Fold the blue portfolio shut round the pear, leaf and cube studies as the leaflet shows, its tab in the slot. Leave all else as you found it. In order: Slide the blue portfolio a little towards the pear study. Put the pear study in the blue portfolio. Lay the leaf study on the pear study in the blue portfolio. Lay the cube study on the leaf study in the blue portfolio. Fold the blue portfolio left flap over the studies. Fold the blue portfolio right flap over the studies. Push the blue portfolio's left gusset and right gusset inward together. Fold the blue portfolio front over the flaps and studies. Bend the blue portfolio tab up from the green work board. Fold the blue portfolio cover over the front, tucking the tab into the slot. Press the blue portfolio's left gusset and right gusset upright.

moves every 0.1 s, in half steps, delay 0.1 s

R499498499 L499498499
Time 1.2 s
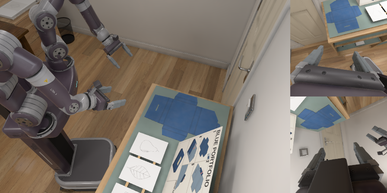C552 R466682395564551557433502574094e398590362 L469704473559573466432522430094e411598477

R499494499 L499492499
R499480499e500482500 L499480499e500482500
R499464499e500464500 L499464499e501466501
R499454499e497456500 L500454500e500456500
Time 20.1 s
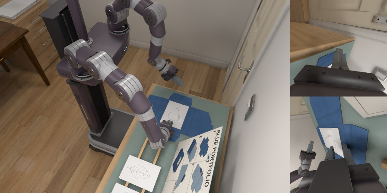C552 R528744392532564570473577442042e480649377 L551737455572561468556421475000e508632475

R470434468503532489500
R456458465505532487500
R447476465506534489500
R446488463506534489500
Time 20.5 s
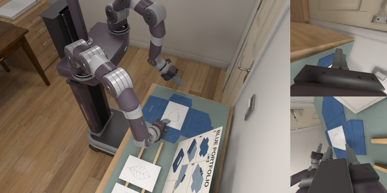C552 R521732384551559562467581450044e471636372 L551737456572561468556421475000e508632475

R442492462505534487500
R442492462503534489500
R440494463503534489500
R442494464505532487500
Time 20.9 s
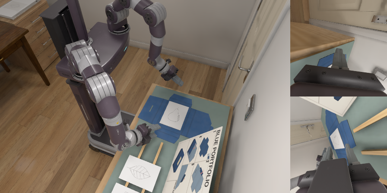C552 R509730375571552548463585463044e457634365 L551737455572561468556421475000e508632475

R440494463506532489500
R442492462506534489500
R439492461503534489500
R439492461503534489500
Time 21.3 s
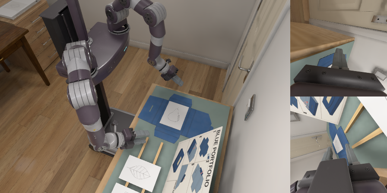C552 R496729366585543530463590476044e442636359 L551737455572561468556421475000e509632475

R439494461505534487500e431516480 Le499500501
R439494459505534487500
R437494460505534487500
R437494460503534489500
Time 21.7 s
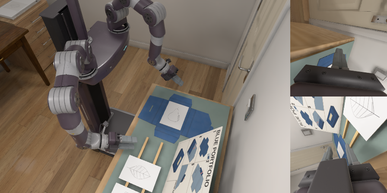C552 R482728357594534508467594488044e427639356 L551737455572561468556421475000e508632475

R437494460505536490500
R437498460506536489500
R444506462505534487500
R457520463503534489500
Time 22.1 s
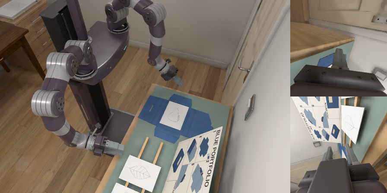C552 R469728347595526483473596500044e412643356 L551737456572561468556421475000e508632476

R482542473502530490500
R503554483503522492500
R509536492502512496500
R504512499500506500500
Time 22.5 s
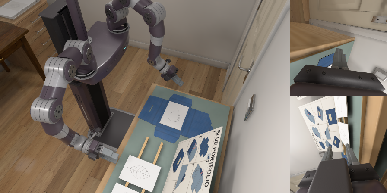C552 R464736341591519464482598507044e409656357 L551737456572561468556421475000e508632476

hold
hold
R510514499
R523528492
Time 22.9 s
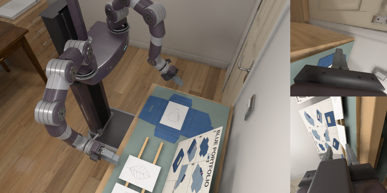C552 R464738340590519462482598508044e410658357 L551737456572561468556421475000e508632475

R531526490
R537516487
R540506487
R540500487
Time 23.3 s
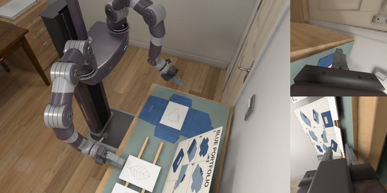C552 R471743337591519462482598508043e417663356 L551737455572561468556421475000e508632475

R527500491500500500460
R513502496500500500460
R503500500500500500460
R499496501499500499486
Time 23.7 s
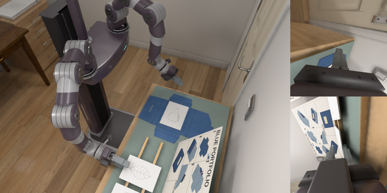C552 R476743336590520462482598508014e423663356 L551737455572561468556421475000e508632475

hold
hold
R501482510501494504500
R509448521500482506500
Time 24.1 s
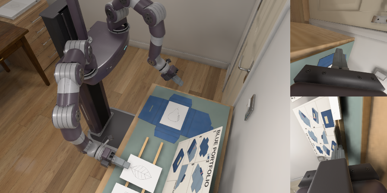C552 R477743335591517462484598507002e423664356 L551737456572561468556421475000e508632475

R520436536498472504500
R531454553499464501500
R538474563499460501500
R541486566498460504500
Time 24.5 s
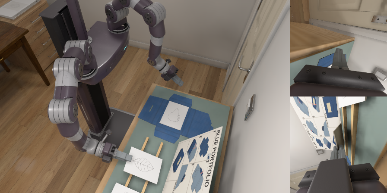C552 R481733342595521479479598503007e424652355 L551737456572561468556421475000e508632475

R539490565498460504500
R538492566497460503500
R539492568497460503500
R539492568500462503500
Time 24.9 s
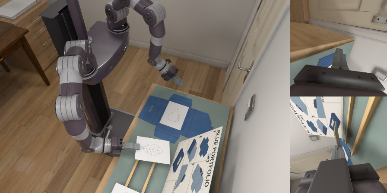C552 R490731356597524507476597495002e432648355 L551737455572561468556421475000e508632475

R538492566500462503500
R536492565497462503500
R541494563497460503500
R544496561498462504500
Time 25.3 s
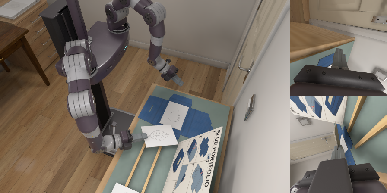C552 R498730370590527534476596488002e443646357 L551737455572561468556421475000e508632475

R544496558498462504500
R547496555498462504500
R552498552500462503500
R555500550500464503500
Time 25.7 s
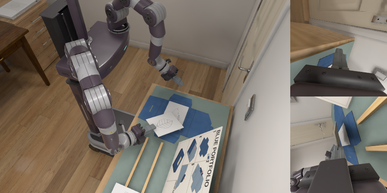C552 R508730382576530558478595479002e457645362 L551737455572561468556421475000e508632475

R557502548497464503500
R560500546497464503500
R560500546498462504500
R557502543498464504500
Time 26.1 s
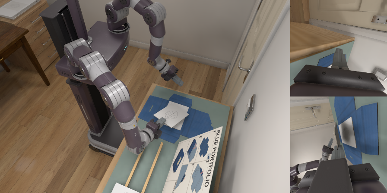C552 R521731393555533577482594473002e471648370 L551737455572561468556421475000e508632475

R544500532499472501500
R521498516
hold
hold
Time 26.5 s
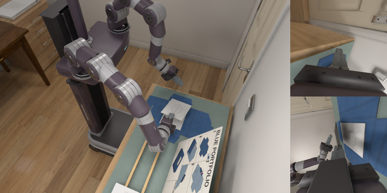C552 R531731399537535586486594468002e479654376 L551737456572561468556421475000e508632475

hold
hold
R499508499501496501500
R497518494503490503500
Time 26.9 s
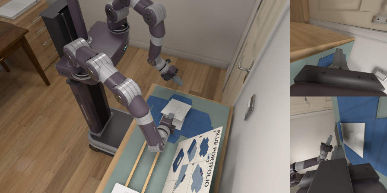C552 R530731399538534586486594469002e479654376 L551737455572561468556421475000e508632475

R496524493501488504500
R497522494500490503524
R497512497
hold
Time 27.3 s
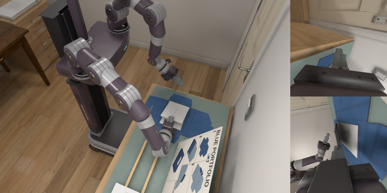C552 R530736397530534589486594469009e479664377 L551737455572561468556421475000e508632475

R500496503500500500500
R498498504499500501500
R497508500487500504500
R496518496476500506500
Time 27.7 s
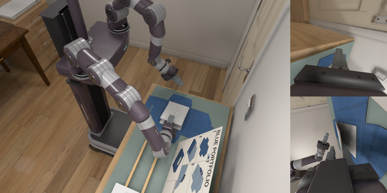C552 R530737397529535589486594468026e479665377 L551737456572561468556421475000e508632475

R493522496470498506500
R492522494469498508500
R493522493469500508500
R495520491471500508500
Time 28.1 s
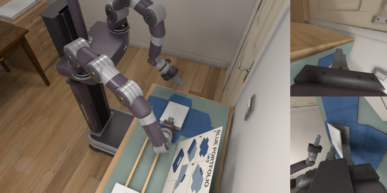C552 R529741396527553581482585450026e481657378 L551737456572561468556421475000e508632475

R492510488482498504500
R491500484
R488498481499500501500
R488490478500502500518
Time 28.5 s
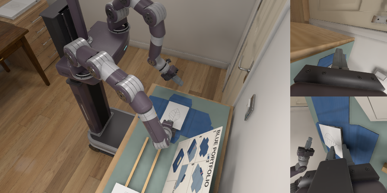C552 R528744392525564573480577439026e481652378 L551737456572561468556421475000e508632475

R488458476502514496500
R485428470503526492500
R470434460505530490500
R453458451506532489500
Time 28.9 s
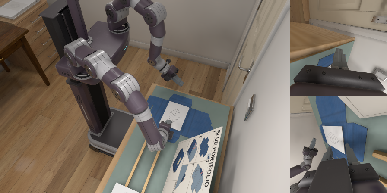C552 R525736386534563570476578442044e477644374 L551737455572561468556421475000e508632475

R445478445506532489500
R439488442506532489500
R435494440505534490500
R434494439505534490500
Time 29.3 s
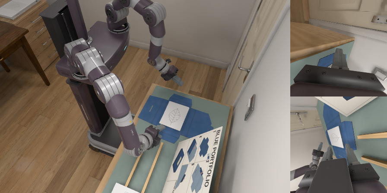C552 R514731374555556562470583452044e463637366 L551737455572561468556421475000e508632475

R435494440505532490500
R435494440505532490500
R435494440505534490500
R434494439503534489500
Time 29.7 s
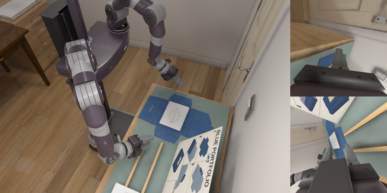C552 R500730360573549547465587464044e447638359 L551737455572561468556421475000e508632475

R432494437503532489500
R432494437506532489500
R434494439506534489500
R434494439505534490500
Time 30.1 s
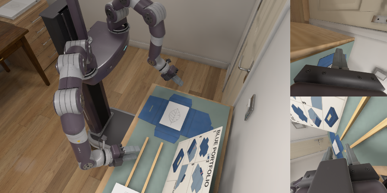C552 R485729345587541528465591476044e431641355 L551737455572561468556421475000e508632476

R432494437505534490500
R432494437503532489500
R431494436503534489500
R430496437505534490500
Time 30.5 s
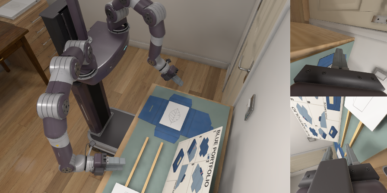C552 R470728331594532507468594488044e416645354 L551737455572561468556421475000e508632476

R430494437505534490500
R432498437505534490500
R442510442503534489500
R456522448503534489500
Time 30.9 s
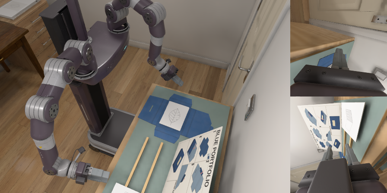C552 R455728316595525483474597499044e405650355 L551737455572561468556421475000e508632476

R483542461503530492500
R505554479503522494500
R510536493502514496500e510536496 Le500500497
R506512500
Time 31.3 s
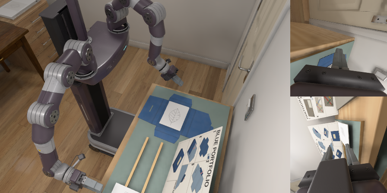C552 R450736308591519465482598507044e403662357 L551737455572561468556421475000e508632476

hold
hold
hold
hold
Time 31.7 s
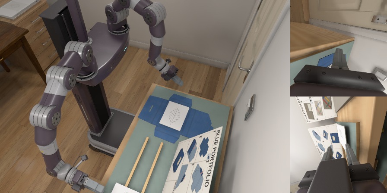C552 R451738307591519462483598507044e403663356 L551737455572561468556421475000e509632475

R501498501
R501498501
hold
hold
R510512499
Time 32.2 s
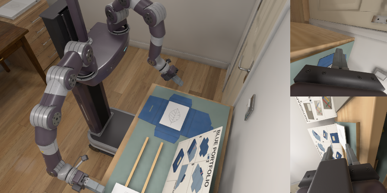C552 R451738307591519462483598507044e404663356 L551737455572561468556421475000e509632475

R521526496
R531522492
R536510488
R537502487500500500500
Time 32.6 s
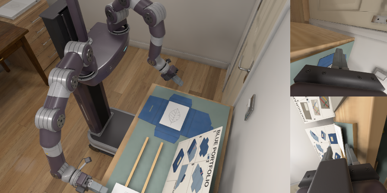C552 R455742306591519462483598507044e407668356 L551737455572561468556421475000e509632475

R536500488
R521498494
R507498499
hold
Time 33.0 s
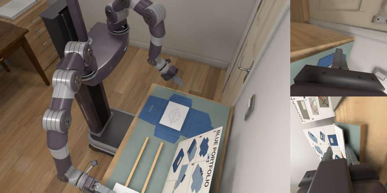C552 R462743303591519462483598507043e412669355 L551737456572561468556421475000e509632475

R500498503500500500460
R500498503500500500460
R500498503500500500460
R499496501500500500489
